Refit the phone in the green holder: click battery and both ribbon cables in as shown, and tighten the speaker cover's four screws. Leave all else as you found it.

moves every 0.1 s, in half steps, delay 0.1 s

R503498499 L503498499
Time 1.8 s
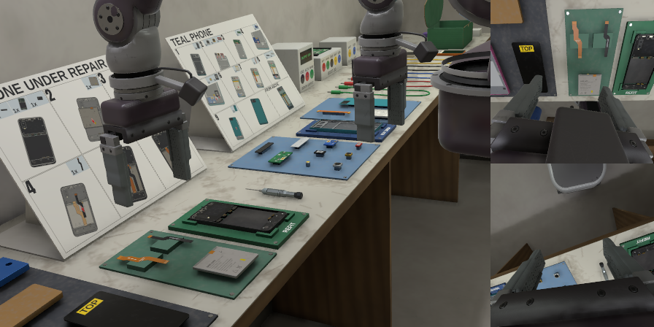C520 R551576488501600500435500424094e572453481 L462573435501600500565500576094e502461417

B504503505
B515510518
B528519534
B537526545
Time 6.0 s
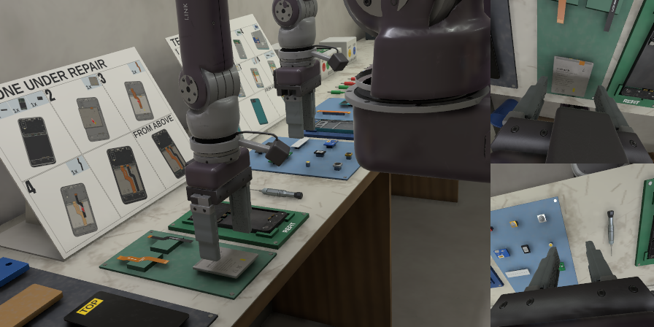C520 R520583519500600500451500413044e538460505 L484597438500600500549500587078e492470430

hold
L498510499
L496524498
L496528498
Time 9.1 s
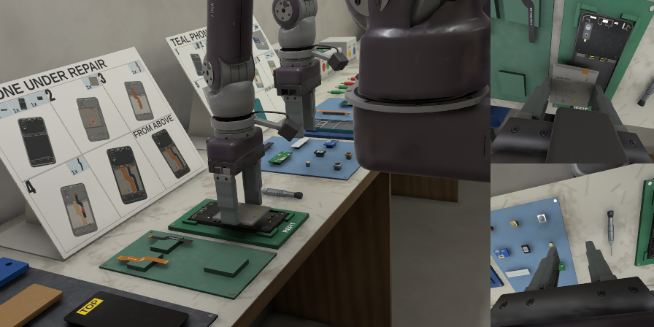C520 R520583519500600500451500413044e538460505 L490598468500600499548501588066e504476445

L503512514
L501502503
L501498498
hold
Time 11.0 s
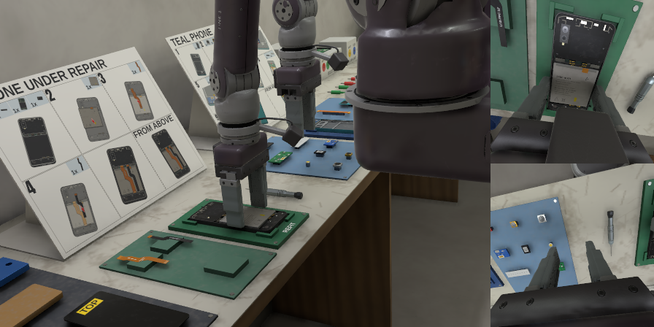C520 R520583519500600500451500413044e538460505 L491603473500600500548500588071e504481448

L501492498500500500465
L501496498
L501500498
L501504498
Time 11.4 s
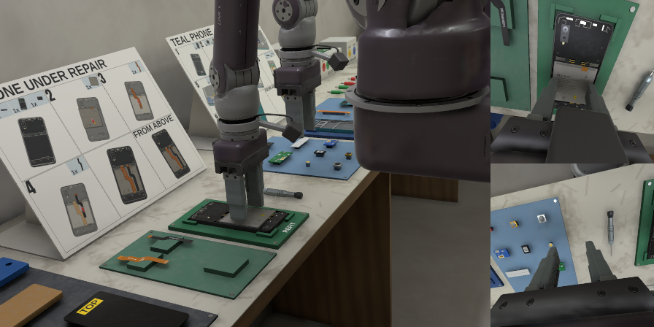C520 R520583519500600500451500413044e538460505 L491601473500600500548500588036e505480448

L501506498
L502504496
L502504496
L501508498
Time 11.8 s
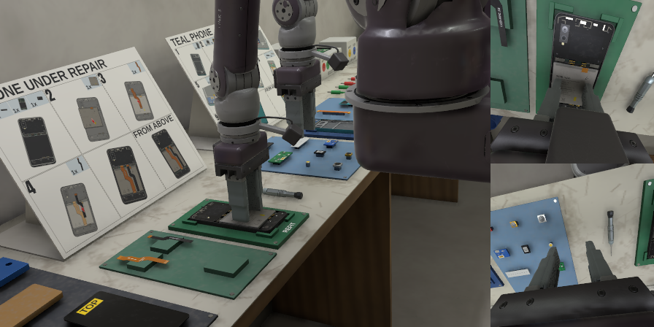C520 R520583519500600500451500413044e538460505 L491603473500600500548500588036e505481448

L501510498
hold
hold
L499488497
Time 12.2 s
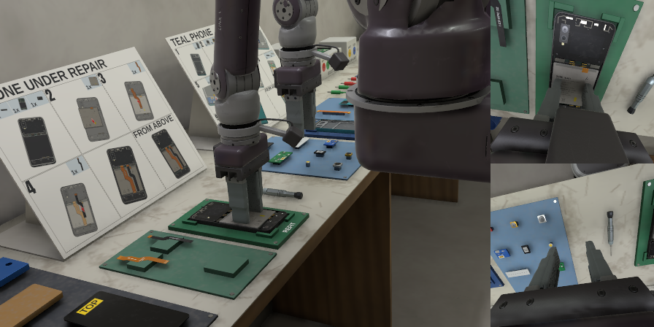C520 R520583519500600500451500413044e538460505 L491603473500600500548500588036e504482448

L494470493
L471462481
L445466466
L426480455
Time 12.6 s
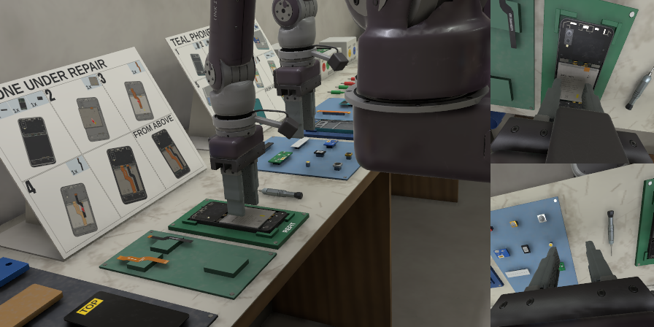C520 R520583519500600500451500413044e538460505 L488598471500600500548500588036e503477445

L416494451
L415498450
L415498449499500502500
L414498448
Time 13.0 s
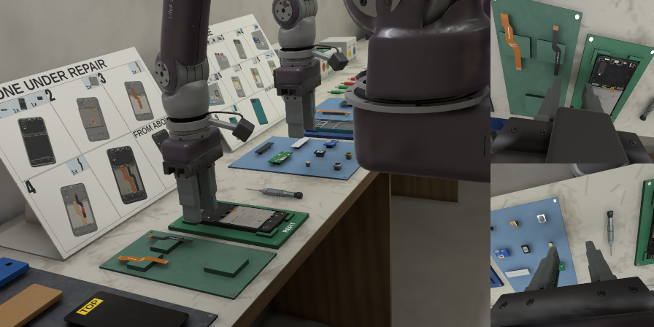C520 R520583519500600500451500413044e538460505 L468596460501600500548499588036e489476435

L415500450
L415500450
L424504454
L448516469
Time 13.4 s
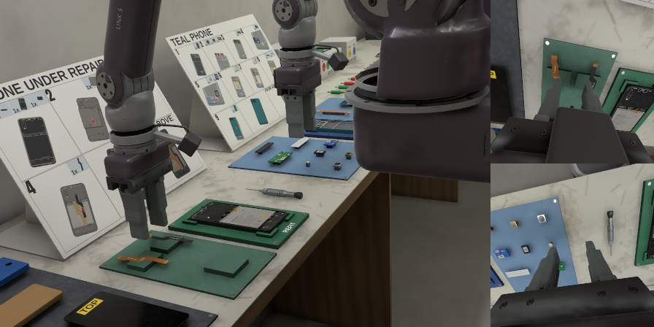C520 R520583519500600500451500413044e538460505 L452596450501600500548499588036e481479428

L477526483
L492518494
hold
hold
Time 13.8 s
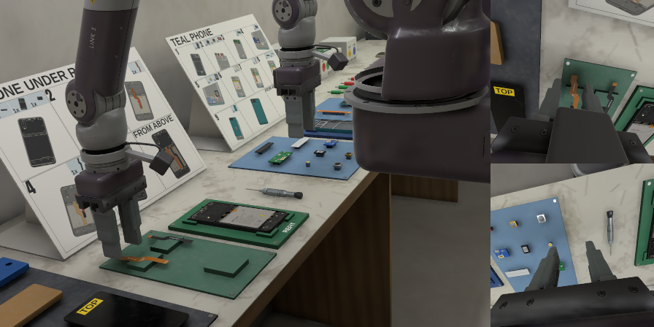C520 R520583519500600500451500413044e538460504 L444600446500600500548500588036e476484425

hold
L491504505500500500484
L482510512
L484516513
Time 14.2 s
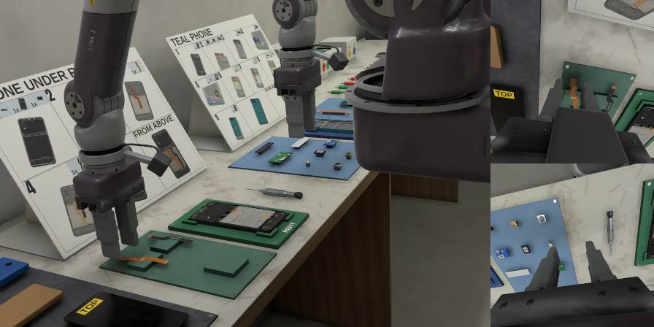C520 R520583519500600500451500413044e538460504 L442601447500600500548500588020e475486426

L490516509
L495510502
L500506500
L501502498
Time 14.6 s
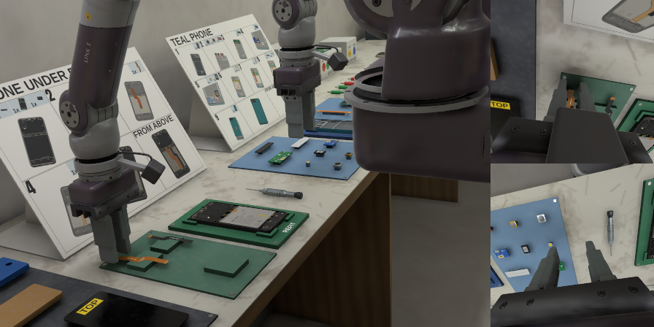C520 R520583519500600500451500413044e538460504 L441604449500600500548500588020e474489426

L501500498
L501498498500500500488
hold
hold
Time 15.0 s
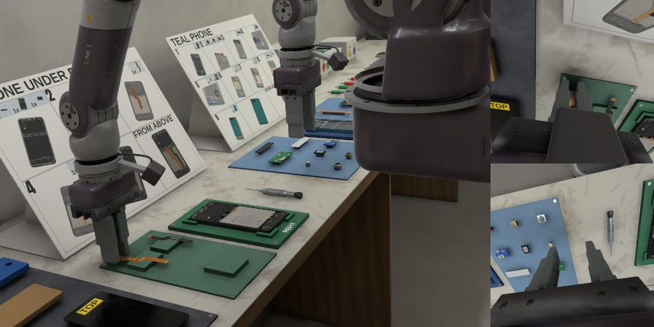C520 R520583519500600500451500413044e538460504 L440605449500600500548500588013e474490427

hold
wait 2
L504480500
L511464505
L537466525
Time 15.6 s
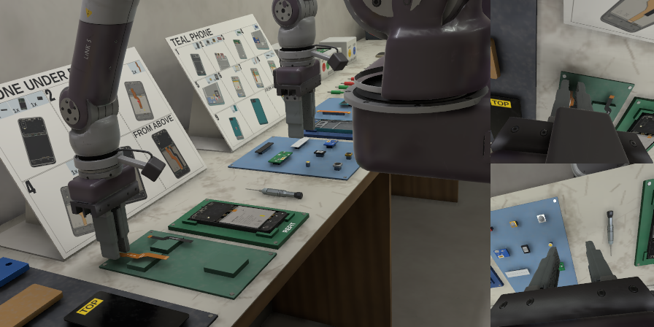C520 R520583519500600500451500413044e538460504 L441601449500600500548500588013e475486427

L565480545
L581492554500500500500
L584498558
L585498560
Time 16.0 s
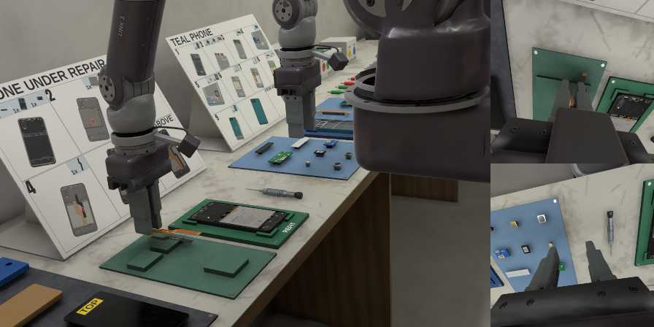C520 R520583519500600500451500413044e538460504 L457598461499600499548501588013e485482435

L585498560
L587498557
L581502554
L559510540
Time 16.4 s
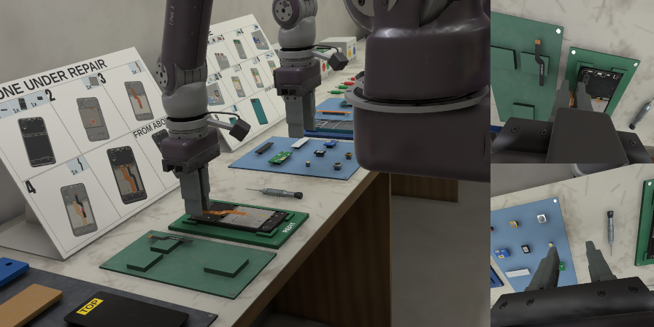C520 R520583519500600500451500413044e538460504 L475598474499600499548501588013e497481444

L534516521
L514512508
hold
L501498498
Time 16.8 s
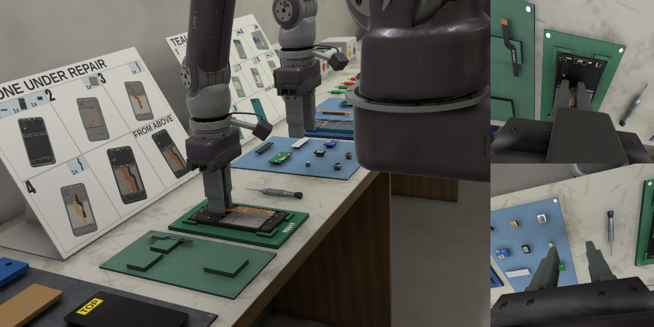C520 R520583519500600500451500413044e538460505 L480601477500600500548500588013e499483447

hold
hold
L503504499500504500500
L502508501500506500500
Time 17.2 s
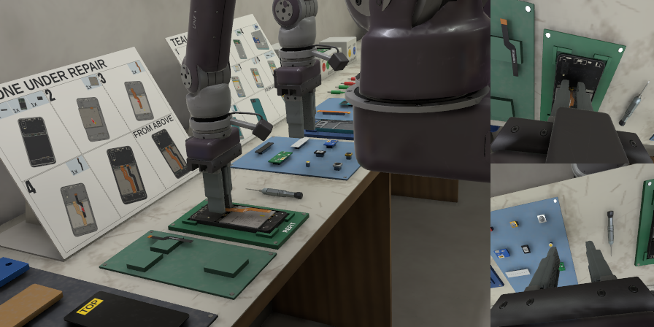C520 R520583519500600500451500413044e538460505 L480601477500600500548500588013e499483447

L502508501502504501500
L501504498
L502502496
L502500496500500500510
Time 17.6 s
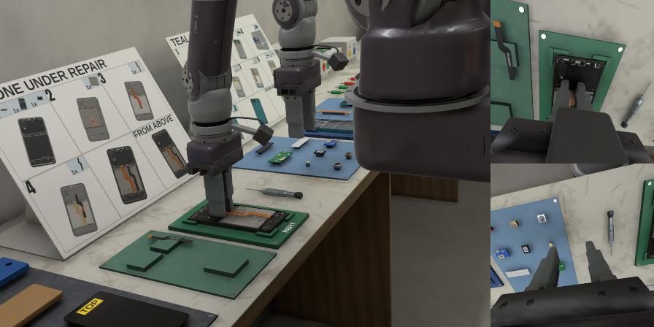C520 R520583519500600500451500413044e538460505 L480603478500600500551500586013e499485447

L501498498500500500505
hold
hold
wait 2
L501494498
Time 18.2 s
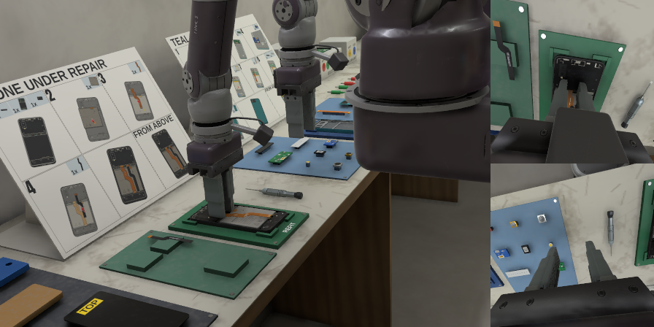C520 R520583519500600500451500413044e538460505 L480603478500600500551500586018e499485447

L503488497
L515488491
L530492485500500500482
L542496479
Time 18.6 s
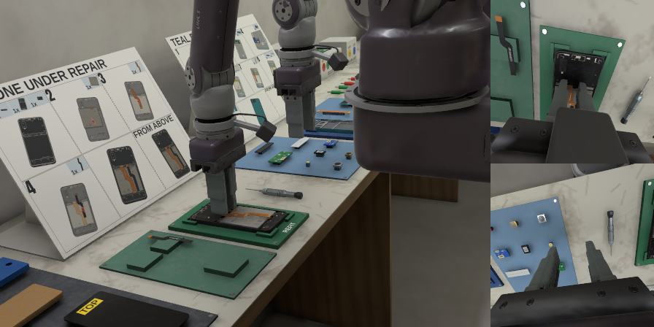C520 R520583519500600500451500413044e538460505 L482601477500600500550500586016e500483447

L546500478
L533502484
L517504492
L507508494
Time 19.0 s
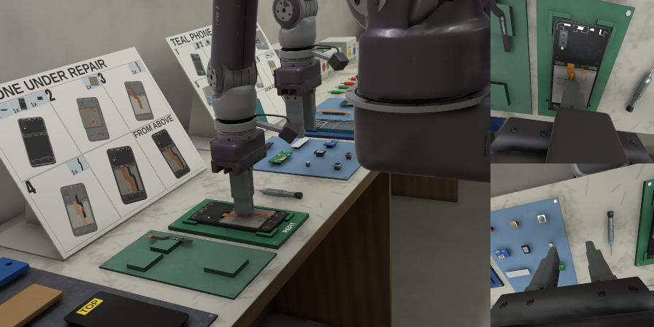C520 R520583519500600500451500413044e538460505 L490601473499600500551500586000e504480447

L503510497
L501508498
L501510498
hold
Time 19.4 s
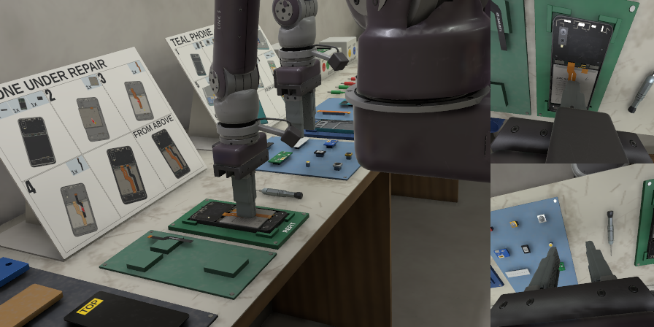C520 R520583519500600500451500413044e538460505 L491603473499600500551500586000e504482448

hold
L499486497
L489464495500500500536
L456460486
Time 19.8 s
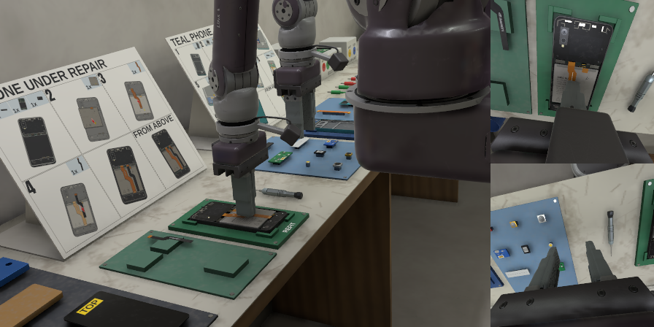C520 R520584519500600500451500413044e538460505 L490601473500600500551500586000e504481447

L422472473500498500500
L402486469
L393496470500498500500
L393498470
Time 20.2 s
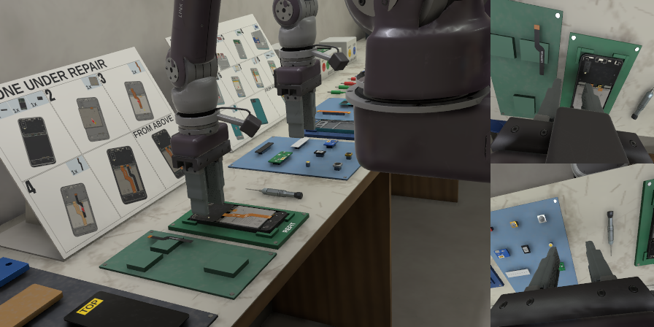C520 R520583519500600500451500413044e538460505 L473596468500600500550500587036e496477441

L400502470499496502500
L431516477
L464526487
L485518496
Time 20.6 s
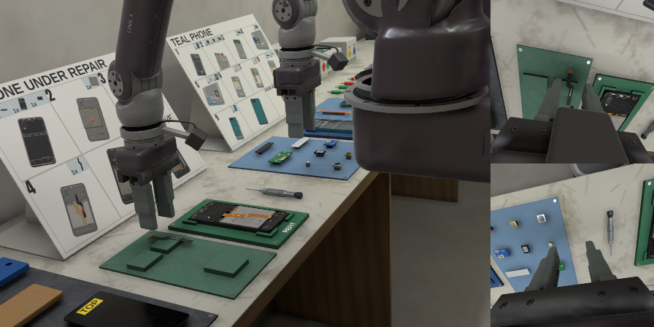C520 R520583519500600500451500413044e538460505 L455599463500600500548500588036e484483435

hold
L501498498
hold
L501500498500500500482
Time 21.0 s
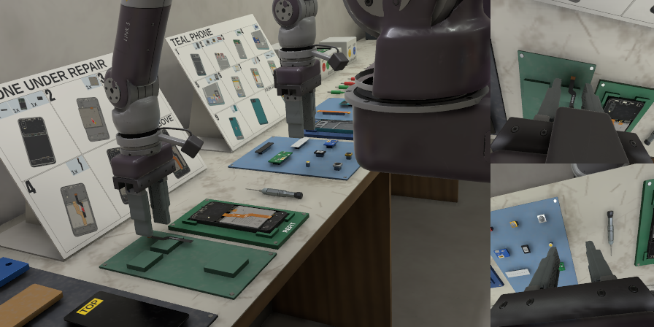C520 R520583519500600500451500413044e538460504 L453600462500600500548500588036e483485435

L497506501
L492512503
L492514503
L497514501
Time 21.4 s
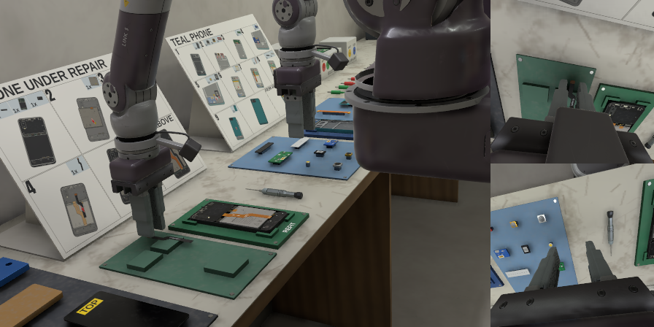C520 R520583519500600500451500413044e538460504 L452603463500600500548500588018e482488436

L500510500
L501506498
hold
hold
